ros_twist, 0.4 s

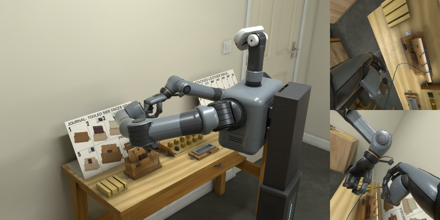R 537 39 298, 3 34 -94, 53 79 30, 0, tips 17 39 107, 24 50 109, 6 45 65, -13 42 58. L 480 77 199, -12 -81 -58, 34 -58 74, 5, tips 17 -31 107, 25 -61 109, 6 -44 75, -13 -40 67. Base. Camera -459 1385 1058, 51 -76 -39, -83 -56 1

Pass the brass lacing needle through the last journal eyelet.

right_twist: {linear: {x: 0.015, y: -0.031, z: -0.225}, angular: {x: 0.06, y: 0.24, z: 0.01}}
right_gripper: {position: 0.000}
right_thumb: {thumb_x: -0.001, thumb_y: 0.005, thumb_z: -0.002}
right_index: {index_x: 0.000, index_y: -0.005, index_z: -0.004}
right_middle: {middle_x: 0.000, middle_y: 0.000, middle_z: -0.002}
right_ring: {ring_x: 0.000, ring_y: -0.001, ring_z: -0.002}
left_twist: {linear: {x: 0.023, y: -0.050, z: -0.038}, angular: {x: 0.00, y: 0.00, z: 0.00}}
left_gripper: {position: 0.005}
left_thumb: {thumb_x: 0.000, thumb_y: 0.000, thumb_z: 0.000}
left_index: {index_x: 0.000, index_y: 0.000, index_z: 0.000}
left_middle: {middle_x: 0.000, middle_y: 0.000, middle_z: 0.000}
left_ring: {ring_x: 0.000, ring_y: 0.000, ring_z: 0.000}
cmd_vel: {linear: {x: 0.000, y: 0.000}, angular: {z: 0.000}}
